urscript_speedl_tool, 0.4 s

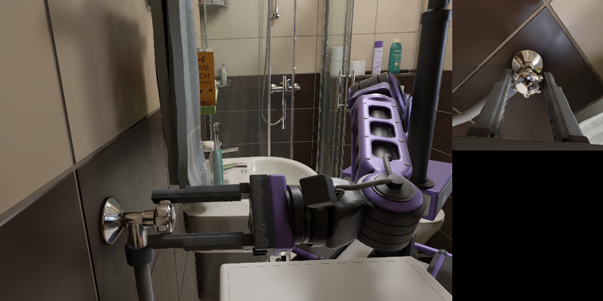R -76 160 305, -100 0 -1, 0 -69 72, 39. Camera 1256, -1 27 96, 100 4 0

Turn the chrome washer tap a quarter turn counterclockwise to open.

speedl(in_tool([0.000, 0.000, 0.000, 0.01, -0.01, -0.73]), a=5)
rq_move(255)
